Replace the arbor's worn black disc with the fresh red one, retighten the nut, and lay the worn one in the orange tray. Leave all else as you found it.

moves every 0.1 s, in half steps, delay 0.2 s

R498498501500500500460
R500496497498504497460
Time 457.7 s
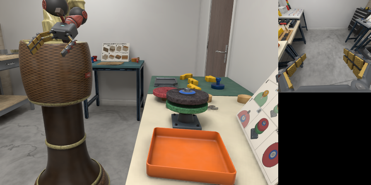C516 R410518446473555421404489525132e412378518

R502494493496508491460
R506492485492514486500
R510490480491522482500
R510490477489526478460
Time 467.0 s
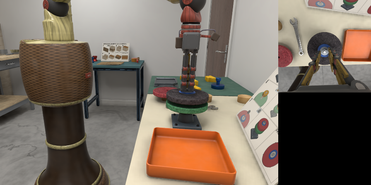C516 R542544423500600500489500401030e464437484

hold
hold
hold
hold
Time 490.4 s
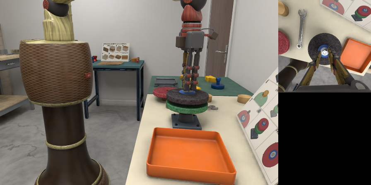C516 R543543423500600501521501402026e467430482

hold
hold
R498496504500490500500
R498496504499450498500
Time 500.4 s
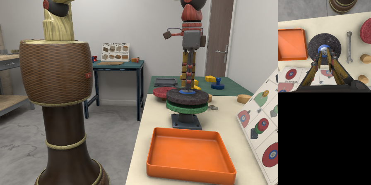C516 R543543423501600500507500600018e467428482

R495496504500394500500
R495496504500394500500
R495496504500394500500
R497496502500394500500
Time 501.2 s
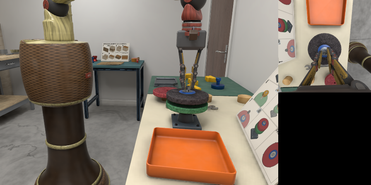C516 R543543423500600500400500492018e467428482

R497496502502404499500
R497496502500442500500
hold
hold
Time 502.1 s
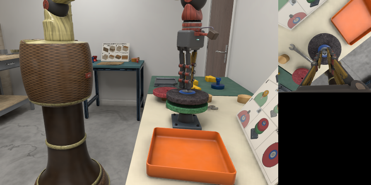C516 R543543423500600500426500433019e467429482

Re501530502
hold
R497496502500528500500
R497494502500572500500
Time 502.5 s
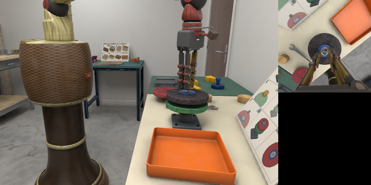C516 R543543423500600500426500433029e467429482

R497496502498598501500
R498496504498604501500
R498496504498606501500
R498494504500606500500
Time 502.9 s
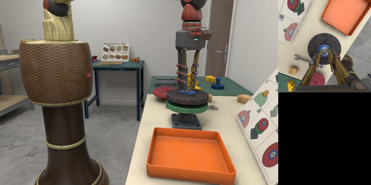C516 R543543423500600500404500472029e466429482

R498494504500606500500
R498496501498606501500
R498496501498604501500
R498496504500604500500
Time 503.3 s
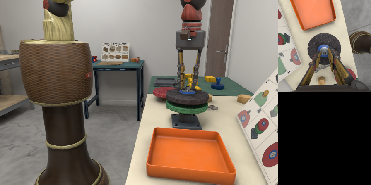C516 R543543423500600501414500550029e466429482

R498496504500606500500
R497496502498606501500
R497496502498606501500
R498494504500606500500
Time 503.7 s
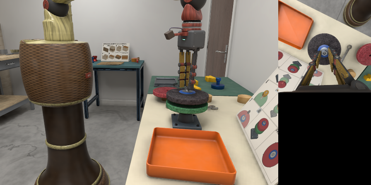C516 R543543423500600500486500599029e467429482

R498494504500606500500
R498496504500606500500
R498496504500604500500
R497496502500604500500
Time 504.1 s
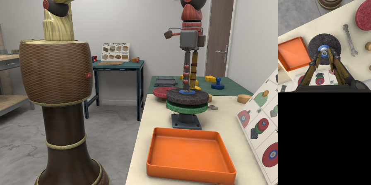C516 R543543423500600500554500584029e466429482

R497496502500606500500
R498496504500606500500
R498496504498606501500
R498496504498606501500
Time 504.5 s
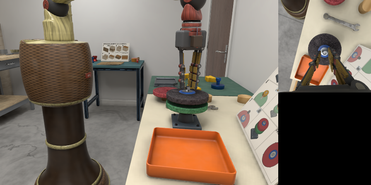C516 R543543423501600500598499520029e466429482

R498496504500606500500
R497494502500604500500
R497494502500604500500
R498496504500606500500
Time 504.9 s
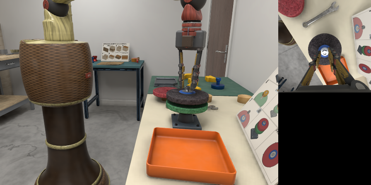C516 R543543423500600500582500443029e467429482

R498496504500578500500
R498496504500534500500
hold
hold
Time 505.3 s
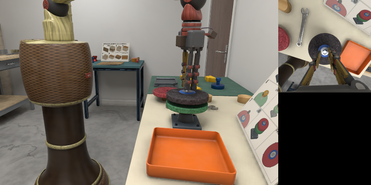C516 R543543423500600500522500402029e466429482

R498496501500500500481
hold
Re503528500
hold
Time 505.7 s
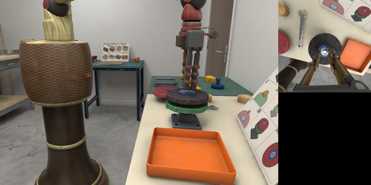C516 R543543423500600501520500402029e467429482

hold
hold
hold
hold
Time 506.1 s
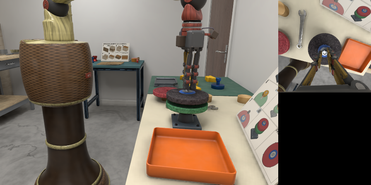C516 R543543423500600501520500402019e466430482

R498496504500490500500
R498496504500450500500
R498494504499412498500
R496494505499398498500
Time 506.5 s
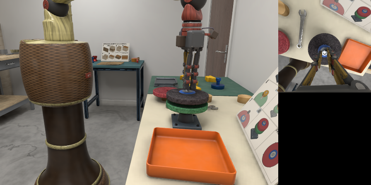C516 R543543423500600501523501403018e466430482

R496494505500396500500
R496494505500394500500
R496494505502394499500
R496496505502394499500
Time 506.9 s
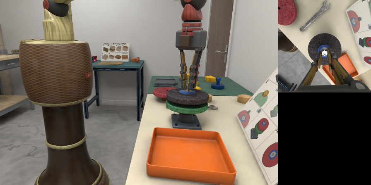C516 R543543423500600500582500443018e466429482

R496496505500394500500
R496496505500394500500
R496496505502394499500
R496496505502396499500
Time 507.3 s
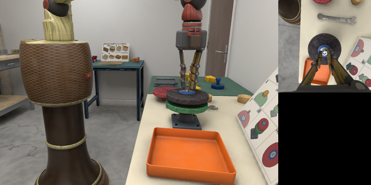C516 R543543423500600500598500520018e466429482

R496496505500396500500
R496496505500394500500
R496496505500394500500
R495496504500394500500
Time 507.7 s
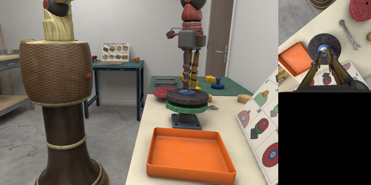C516 R543543423500600500545500589018e466429482

R495496504500394500500
R495496504500394500500
R495496504500394500500
R495496504500396500500
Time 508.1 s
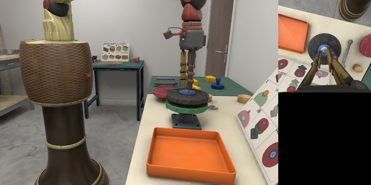C516 R543542423500600500476500597018e466429482

R495496504500396500500
R495494504500394500500
R497494502502394499500
R497492502502394499500
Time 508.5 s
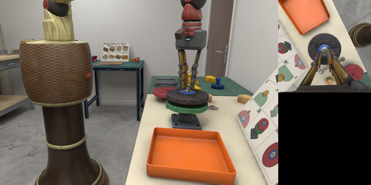C516 R543542423500600500414501551018e466429482

R497492502500394500500
R497490502500394500500
R497490502499406498500
R498490504499444498500
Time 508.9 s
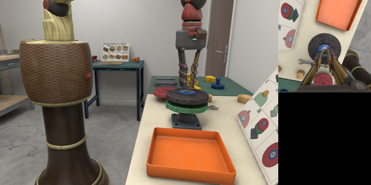C516 R543542423500600500404500472018e466429482

R498492504
hold
R498498501500500500500
hold
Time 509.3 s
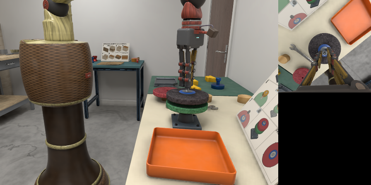C516 R543541423500600500425500433018e466428482

hold
hold
R498492504
R498484504
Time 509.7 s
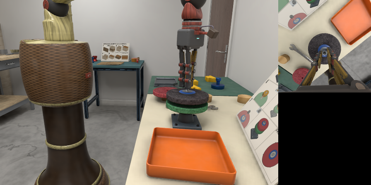C516 R543542423500600500426500433018e466428482

R500472507500504500500
R510466520500512500500
R523470538500518500500
R543480560498524501500
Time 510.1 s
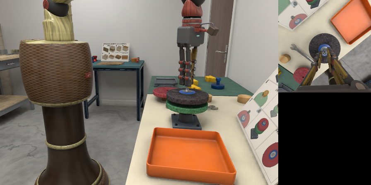C516 R543539423501600500425501434018e466427483

R557490580500530503500
R564498589501532502500
R562506586500532500500
R549528568499534498500
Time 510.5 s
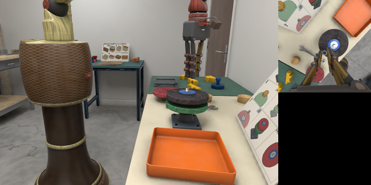C516 R552535435500600500414500449018e470425489

R533556550500534497500
R515584526502534499500
R503600508500532497500
R497606500500530497500
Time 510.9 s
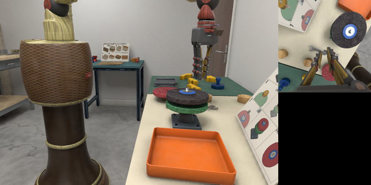C516 R564544451499600500403499475018e479435496

R496600498499530498500
R494584499499526498500
R496564501499520498500
R496540501499512498500
